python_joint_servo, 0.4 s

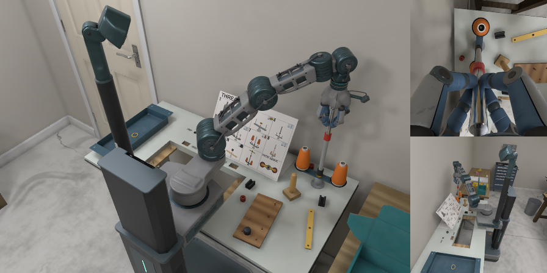R joints -2 52 39 37 0 104 170, 524 -347 355, 0 0 -100, -77 64 0, 13, tips 0 -15 155, 15 0 156, 0 16 156, -16 0 156. Torso joints 579. Base. Camera -571 -647 1206, 58 50 -65, 60 -79 -7
arm.servo_j([-0.037, 0.907, 0.679, 0.645, 0.008, 1.818, 2.960])
arm.gripper.move(0.013)
arm.move_thumb(0.000, -0.015, 0.155)
arm.move_index(0.015, 0.000, 0.156)
arm.move_middle(0.000, 0.016, 0.156)
arm.move_ring(-0.016, 0.000, 0.156)
torso.move(0.579)
base.move(0.000, 0.000, 0.000)

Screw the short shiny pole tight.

arm.servo_j([-0.019, 0.885, 0.662, 0.673, 0.005, 1.807, 2.222])
arm.gripper.move(0.018)
arm.move_thumb(0.000, -0.018, 0.155)
arm.move_index(0.018, 0.000, 0.156)
arm.move_middle(0.000, 0.019, 0.156)
arm.move_ring(-0.019, 0.000, 0.156)
